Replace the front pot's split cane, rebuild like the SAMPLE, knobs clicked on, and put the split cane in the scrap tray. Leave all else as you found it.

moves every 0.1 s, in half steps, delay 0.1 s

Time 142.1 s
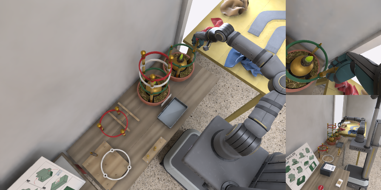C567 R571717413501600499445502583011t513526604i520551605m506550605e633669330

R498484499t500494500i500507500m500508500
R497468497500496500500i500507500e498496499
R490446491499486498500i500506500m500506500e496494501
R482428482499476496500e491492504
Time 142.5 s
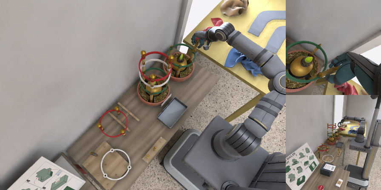C567 R571715413501600499444502583022t513521604i520556605m506556605e633669330

R472416473499464496500e489488503
R469414464501458496500e489488503
R468418453501456496500t500499500e492488500
R469426447499456496500
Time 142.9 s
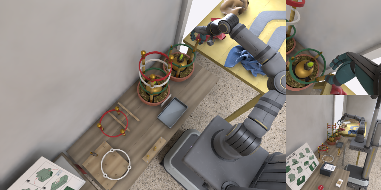C567 R567702409504600499430503571027t513520604i520559605m506559605e631667330

R470436439499454496500
R470444433499454496500
R470454423501454496500
R470464416501454498500
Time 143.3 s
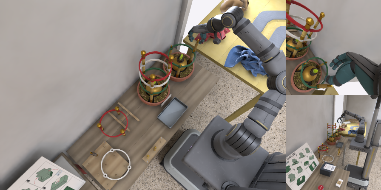C567 R562690399506600501413505549027t513519604i520559605m506559605e631665330

R472474409501454498500e515506492
R473484400499454498500e519512491
R472494394499456498500e522514490
R472502388498456499500e524516488
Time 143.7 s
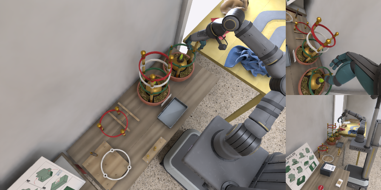C567 R558684383507600504403506524027t513519604i520559605m506559605e633665328

R473512386500456500500e524520490
R474518382498456499500
R474524382498456499500
R472528381498458499500
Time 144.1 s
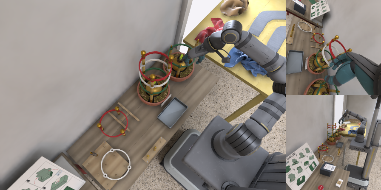C567 R553686363506600507400507497027t513519604i520559605m506559605e637668326

R470534381498458501500
R469540383498458501500
R469544383496458501500
R468548387498458501500e489528522
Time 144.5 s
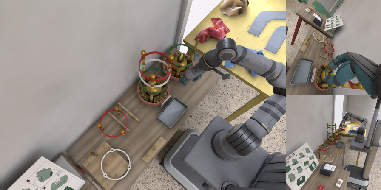C567 R549691342505600508404507472027t513519604i520559605m506559605e639671325

R466550388496458501500
R463554391496458501500
R461558397496456501500
R460560401496456501500
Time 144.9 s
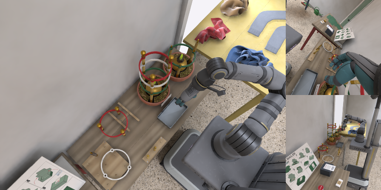C567 R543700322502600508415506448027t513519604i520559605m506559605e637675330

R456562408496456501500
R454564414496456501500
R450566421496456501500
R448568427496456501500
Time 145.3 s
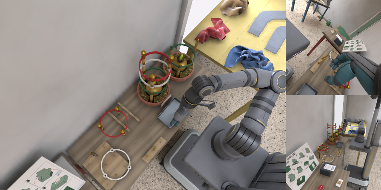C567 R536710305501600506432505427027t513519604i520559605m506559605e627676337

R447572432496456501500e396516543
R443574440496456501500e387524538
R441576445496456499500e381528530
R439574451496456499500e379534521
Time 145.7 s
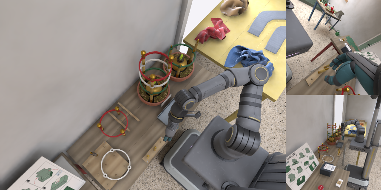C567 R527723293500600503454503411027t513519604i520559605m506559605e609678344

R441574458496458499500
R445570465496462499500
R457562477498470499500
R469548485498478499500
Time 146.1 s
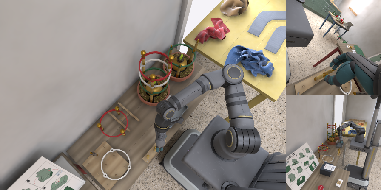C567 R517736285500600501478501402027t513519604i520559605m506559605e588684347

R483530493
hold
hold
hold
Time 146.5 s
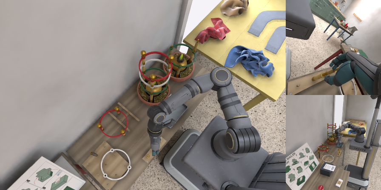C567 R512743282501600500488500401027t513519604i520559605m506559605e581688346

R500498500
hold
R500516500499500502500
R501548502
R501572502e498534501
R502574501e494534500
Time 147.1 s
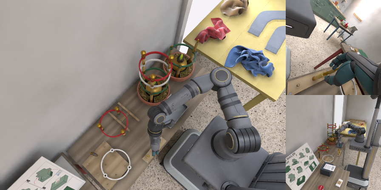C567 R512746282500600500488500401027t513519604i520559605m506559605e581689346

R500560500i500499500e492526500
R500544500502500501500t500504500i499499500m500499500
R499526502t500501500
R501512502t500501500i500501500m499500500
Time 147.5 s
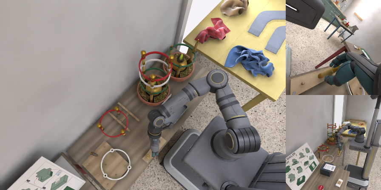C567 R512757282500600500488500401027t513520604i520559605m506559605e580694346

Rt500504499i500499500m500498500
R502500501t500499500i500500501m500501500
Rt500503500i500499500m500499500
Rt499499501m500499501
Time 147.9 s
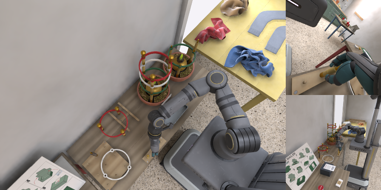C567 R513759283500600500488500401024t513522604i520559605m505558605e579694346

Rt500503501i500495500m500496501
Rt500503500i500496500m500496500
Rt500505500m500494500
Rt500505500i500495500m500494500
Rm500495500
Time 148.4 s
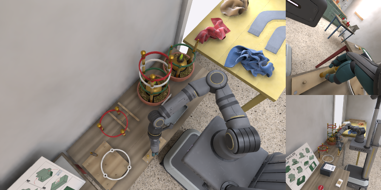C567 R513759283500600500488500401017t513525604i520555605m505554605e579694346

Rt500504500i500496500m500494500
Rt499500500i500495500m500499500
Ri500495500
Ri500496500
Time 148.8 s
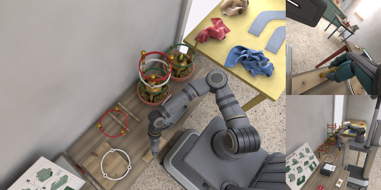C567 R513759282500600500488500401010t513527605i520550605m506549606e579694346

Rt501507498i500500499m500496498
Rt501508498
Rm500496499
Ri499498499
